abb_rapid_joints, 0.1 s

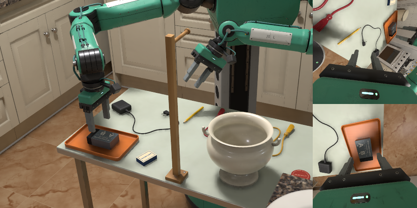R joints 31 83 -30 93 84 -91 -49, 488 -628 85, 1 0 -100, 82 -57 0, 74. L joints 78 -7 -88 106 58 -62 125, 359 -302 122, 9 -63 -77, 12 -76 64, 40. Torso joints 529. Camera 1695 -558 825, -86 8 -50, 13 99 -6
T_ROB_R: MoveAbsJ [30.7,83.2,-29.6,93.0,84.1,-91.0,-49.0], vmax, fine, tool0;
T_ROB_R: g_MoveTo 73.7;
T_ROB_L: MoveAbsJ [78.0,-7.0,-88.2,105.6,58.0,-62.1,124.5], vmax, fine, tool0;
T_ROB_L: g_MoveTo 39.9;
Set_torso [528.8];

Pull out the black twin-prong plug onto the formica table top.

T_ROB_R: MoveAbsJ [33.9,83.1,-27.9,93.1,84.6,-95.9,-48.9], vmax, fine, tool0;
T_ROB_L: MoveAbsJ [78.0,-7.0,-88.2,105.5,58.1,-62.1,124.5], vmax, fine, tool0;
